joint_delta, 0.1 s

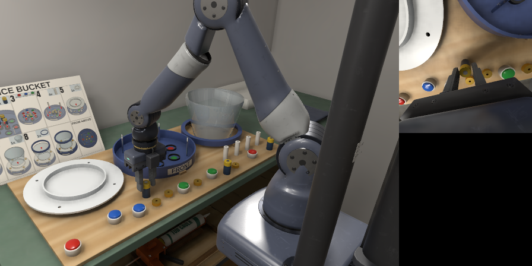R joints -25 41 99 0 39 24, 434 175 55, 0 1 -100, 1 -100 -1, 32. Torso joints 549. Base. Camera -206 607 583, 64 -64 -42, -69 -72 4

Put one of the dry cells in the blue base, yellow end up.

R500500500500501500470 B500500500
